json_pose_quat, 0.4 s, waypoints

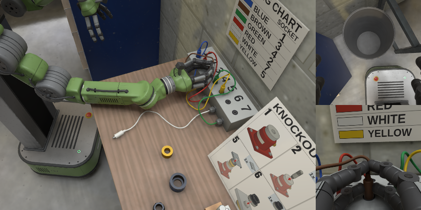R 775 -89 99, 85 52 5, 52 -85 -1, 0, tips 17 -5 147, 18 6 147, -18 12 146, -18 -12 146. L 328 188 7, 34 -1 -94, -6 -100 -1, 126, tips 18 74 147, 18 -74 147, -18 -74 147, -18 74 147. Camera 633 -720 777, -3 56 -83, 100 8 2
{"right": {"position": [0.775, -0.089, 0.099], "rotation": [0.202, -0.665, -0.183, -0.696], "gripper": 0.000, "thumb": [0.017, -0.005, 0.147], "index": [0.018, 0.006, 0.147], "middle": [-0.018, 0.012, 0.146], "ring": [-0.018, -0.012, 0.146]}, "left": {"position": [0.328, 0.188, 0.007], "rotation": [0.001, 0.984, -0.031, 0.174], "gripper": 0.126, "thumb": [0.018, 0.074, 0.147], "index": [0.018, -0.074, 0.147], "middle": [-0.018, -0.074, 0.147], "ring": [-0.018, 0.074, 0.147]}}

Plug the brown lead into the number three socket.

{"right": {"position": [0.775, -0.089, 0.103], "rotation": [0.202, -0.667, -0.183, -0.694], "thumb": [0.018, 0.020, 0.131], "index": [0.018, -0.030, 0.123], "middle": [-0.018, -0.021, 0.126], "ring": [-0.018, 0.021, 0.127]}, "left": {"rotation": [0.000, 0.984, -0.025, 0.174]}}
